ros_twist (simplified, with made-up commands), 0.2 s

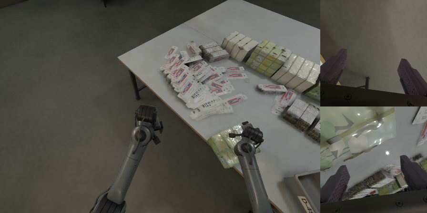R 369 -597 152, 24 -59 -77, 97 7 24, 94. L 462 -20 252, 0 0 -100, 0 100 0, 94. Base. Camera 225 -15 913, 49 -12 -86, -23 -97 0

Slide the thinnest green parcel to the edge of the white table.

right_twist: {linear: {x: 0.029, y: -0.128, z: -0.034}, angular: {x: 0.20, y: 0.59, z: 0.31}}
right_gripper: {position: 0.094}
left_twist: {linear: {x: 0.000, y: 0.000, z: 0.000}, angular: {x: 0.00, y: 0.00, z: 0.00}}
left_gripper: {position: 0.094}
cmd_vel: {linear: {x: 0.000, y: 0.000}, angular: {z: 0.00}}
